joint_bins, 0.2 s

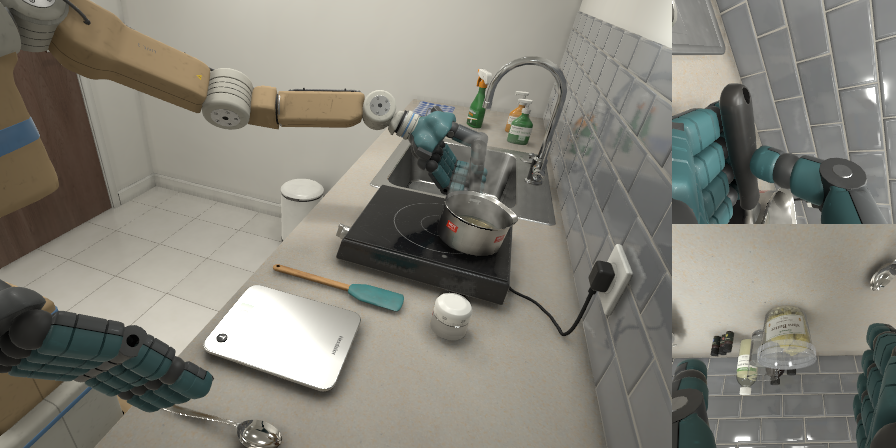R joints 23 1 128 -3 -106 -83, 571 -198 194, 69 1 -73, 1 100 2, 156, tips 0 -96 181, 43 93 184, 14 93 184, -14 93 184, -43 93 184. L joints 40 45 44 71 -26 129, 817 619 185, 94 8 -32, 33 -23 91, 9, tips 0 -18 159, 43 -52 186, 14 -52 186, -14 -52 186, -43 -53 186. Torso joints 607. Camera 788 -281 523, -28 81 -52, 93 36 6

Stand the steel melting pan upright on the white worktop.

128 128 128 128 128 128 255 128 128 128 128 128 128 128 128 128 128 128 128 128 128 128 128 131 135 119 124 140 0 128 131 129 128 128 128 128 128 128 128 128 128 128 128 128 128
